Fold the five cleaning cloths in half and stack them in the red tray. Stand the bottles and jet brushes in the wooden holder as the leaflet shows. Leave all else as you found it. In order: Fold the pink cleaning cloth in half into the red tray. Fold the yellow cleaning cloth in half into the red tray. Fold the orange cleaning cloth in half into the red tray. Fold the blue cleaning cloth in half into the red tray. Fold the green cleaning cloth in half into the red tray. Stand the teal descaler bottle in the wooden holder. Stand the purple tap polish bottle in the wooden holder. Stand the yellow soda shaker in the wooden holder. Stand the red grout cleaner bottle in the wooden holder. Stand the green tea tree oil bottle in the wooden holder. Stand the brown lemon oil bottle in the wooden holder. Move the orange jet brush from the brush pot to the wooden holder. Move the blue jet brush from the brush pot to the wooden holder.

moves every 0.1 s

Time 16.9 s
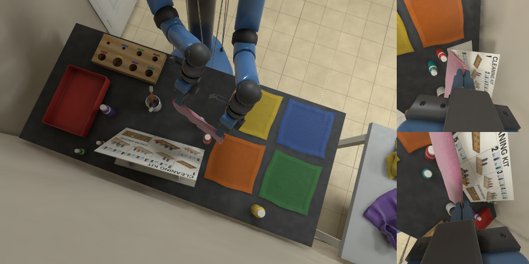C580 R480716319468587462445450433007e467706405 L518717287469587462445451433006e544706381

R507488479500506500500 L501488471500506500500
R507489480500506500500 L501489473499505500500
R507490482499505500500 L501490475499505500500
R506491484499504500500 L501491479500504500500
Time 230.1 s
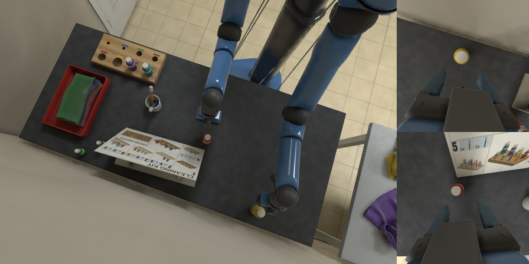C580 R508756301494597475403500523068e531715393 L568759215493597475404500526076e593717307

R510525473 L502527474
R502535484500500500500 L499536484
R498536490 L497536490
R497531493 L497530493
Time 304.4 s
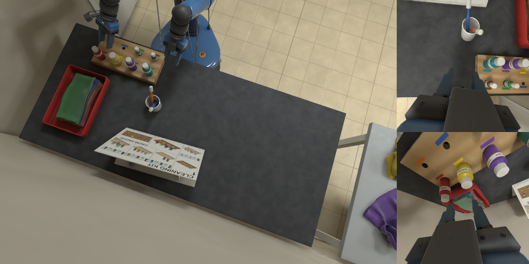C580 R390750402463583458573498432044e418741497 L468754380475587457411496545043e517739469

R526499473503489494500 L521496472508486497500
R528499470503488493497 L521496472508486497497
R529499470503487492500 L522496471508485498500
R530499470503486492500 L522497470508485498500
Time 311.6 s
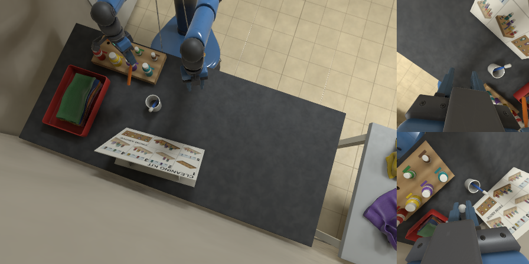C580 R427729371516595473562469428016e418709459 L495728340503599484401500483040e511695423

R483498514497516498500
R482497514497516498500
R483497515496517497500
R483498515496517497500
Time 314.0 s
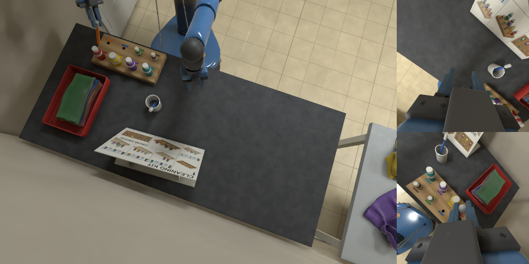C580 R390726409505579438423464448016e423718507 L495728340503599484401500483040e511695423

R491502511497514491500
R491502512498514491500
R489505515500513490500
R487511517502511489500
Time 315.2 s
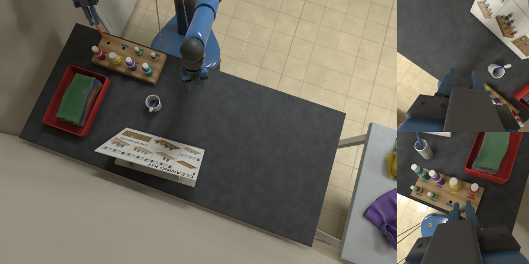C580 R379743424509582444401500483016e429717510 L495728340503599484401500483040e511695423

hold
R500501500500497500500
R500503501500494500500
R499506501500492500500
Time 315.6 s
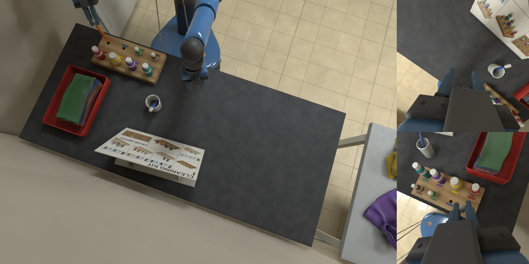C580 R379743424512582444402500479016e429717509 L495728340503599484401500483040e511695423

R499508501500489500500
R499510501500486500500
R499511501500486500500
R499513501500491500500
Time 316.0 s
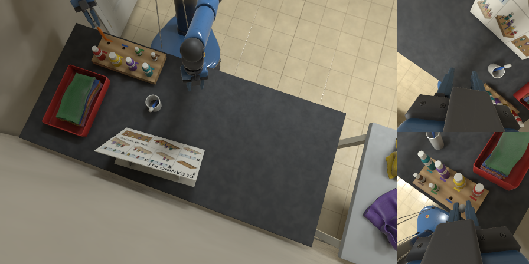C580 R379748425522582447408500460016e425718505 L495728340503599484401500483040e511695423

R499515501
R499513501
R500509501
R500504500
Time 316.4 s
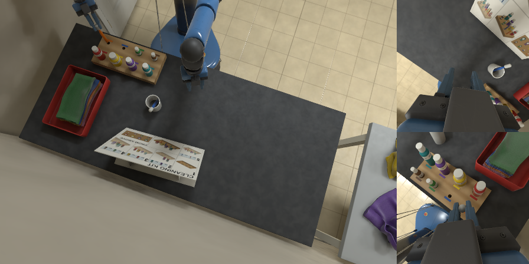C580 R378754425524582448409500458016e426718505 L495728340503599484401500483040e511695423

R500501500
hold
hold
hold
R500501500
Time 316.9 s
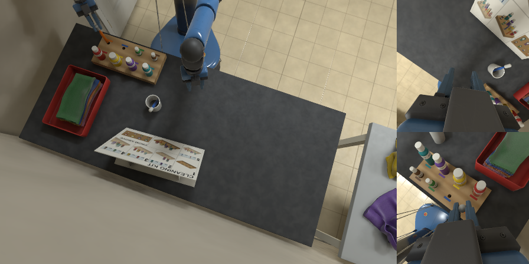C580 R378754425524582448409500458016e426718505 L495728340503599484401500483040e511695423

R500503500
R500504500
R501504500
R500504500
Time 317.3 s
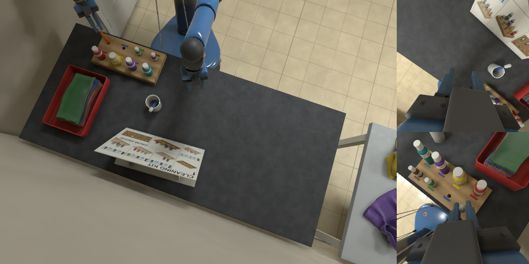C580 R378756425524582448409500458016e426718505 L495728340503599484401500483040e511695423

R500504500
R500503500
R500503500
R500504500
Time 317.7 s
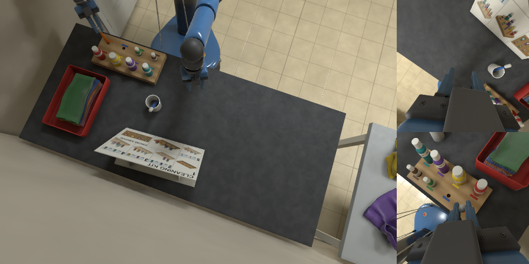C580 R378758424524582448409500458016e426718505 L495728340503599484401500483040e511695423

R500504500
R500504500
R500504500
R500504501
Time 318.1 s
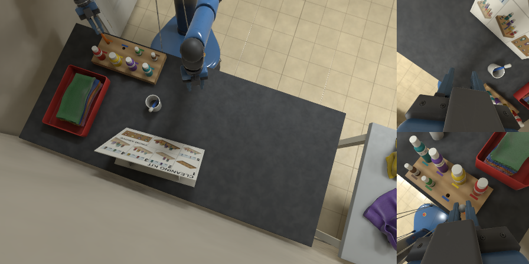C580 R378759424524582448409500458016e426718506 L495728340503599484401500483040e511695423

R500504501
R500504500
R501504500
R500503500
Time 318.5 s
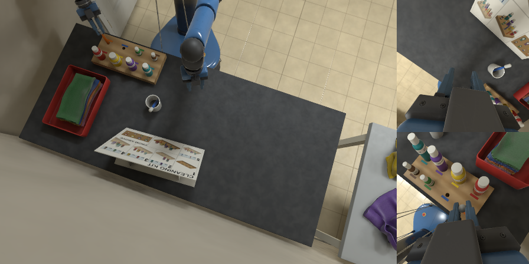C580 R379762425524582448409500458016e426718506 L495728340503599484401500483040e511695423

R500503500
R500504500
R500504500
R500504500
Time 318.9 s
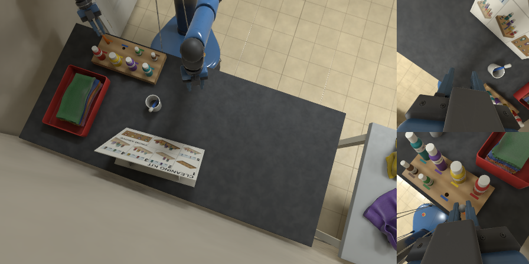C580 R378763424524582448409500458016e426718506 L495728340503599484401500483040e511695423

R500503500
R500502500
hold
hold
R500500500
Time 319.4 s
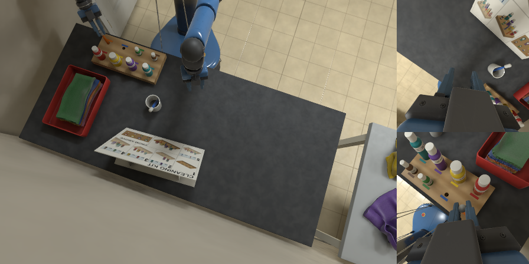C580 R378764424524582448409500458016e426718506 L495728340503599484401500483040e511695423

hold
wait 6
R500500500500500500524
hold
hold
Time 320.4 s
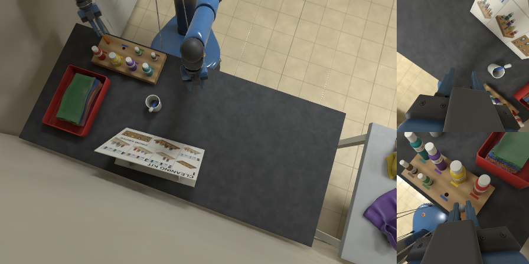C580 R378764424524582448409500458016e426718506 L495728340503599484401500483040e511695423

hold
hold
hold
R500498501
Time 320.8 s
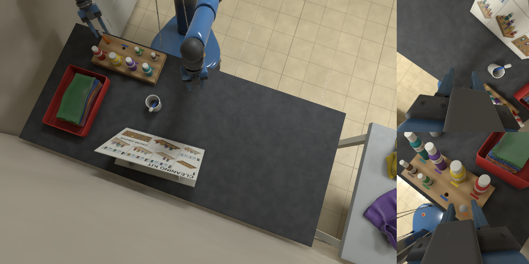C580 R378764424524582448409500458040e426718506 L495728340503599484401500483040e511695423

R499493502
R498488504
R498481506
R497475507
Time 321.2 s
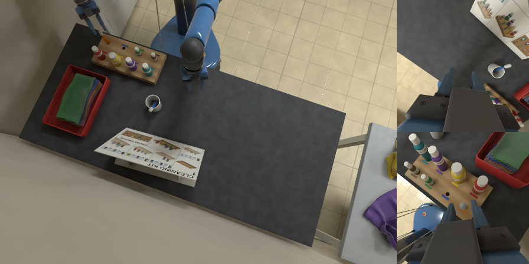C580 R378759426524582448409499458040e427718506 L495728340503599484401500483040e511695423

R496473507
R497474506
R497479505
R498486504
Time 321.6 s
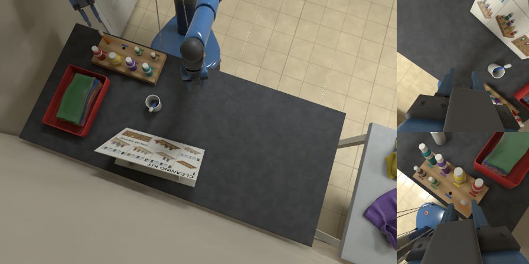C580 R376748429524582448409499458040e426718505 L495728340503599484401500483040e511695423

R499493502
hold
hold
hold
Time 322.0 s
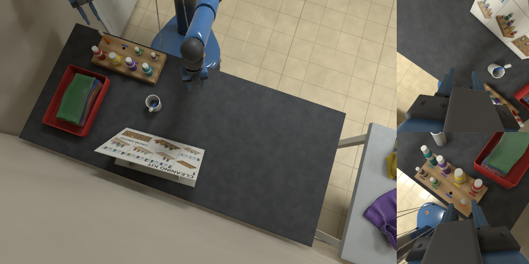C580 R376746429524582448409500458040e425718504 L495728340503599484401500483040e511695423

B502500495
B508499482
R500500500 B516499465
B523498451
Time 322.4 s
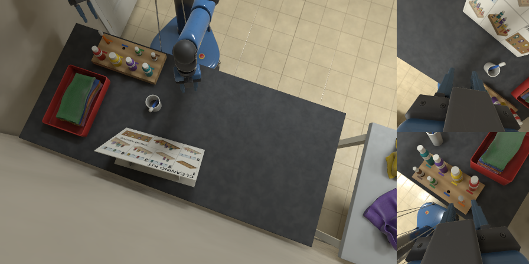C580 R372745433521582447407499463040e424718504 L486727337502599484401500489040e505695418

B527497442
B528497441
B525497446
B519498457
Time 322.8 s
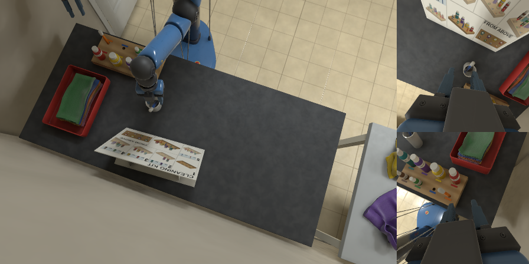C580 R355746439511582444402500480040e420718501 L450729324499599484400500506040e485695403

B511499473
hold
hold
hold
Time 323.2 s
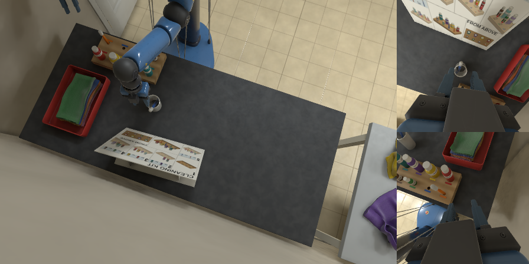C580 R351746443509582443401500485040e419718501 L441728324499599484401500511040e479695399

hold
hold
hold
hold
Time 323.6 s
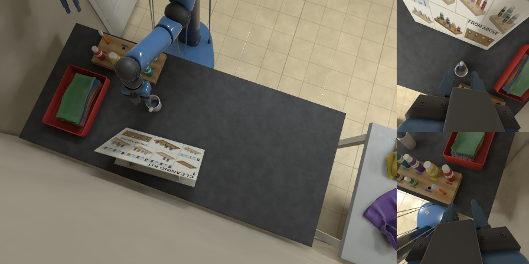C580 R351746443509582444401500485040e420718501 L441728324498599484401500511040e479695400

hold
hold
hold
L501507501501500500500
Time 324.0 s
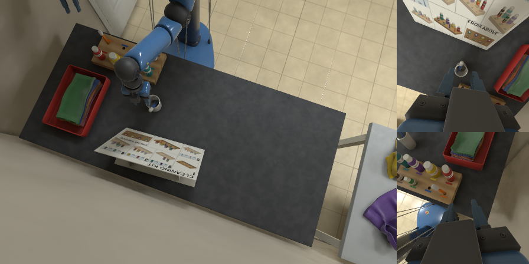C580 R351746443508582443401500484040e419718501 L441728324498599484401500511040e479695400

L500516502503500500500
L500525504505500500500
L501531505506500499500
L502537505507500499500
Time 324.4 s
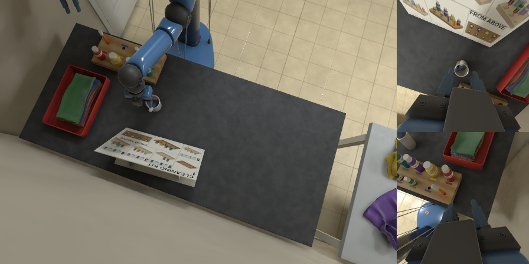C580 R351746443509582444401500485040e419718501 L442738325499600491401500511040e480695400

L502540506507501500500
L502542505505501500500
L501542504503500500500
L500537503
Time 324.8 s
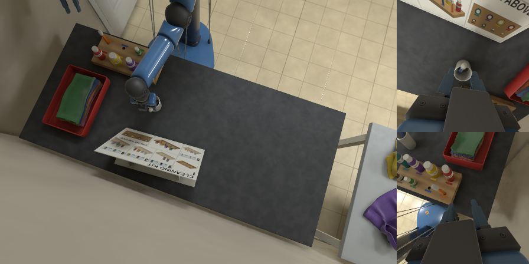C580 R351746443508582444401500485040e419718501 L442757328500600499401500512040e480694398

L500531501
L500523500
L500515500
L500508500
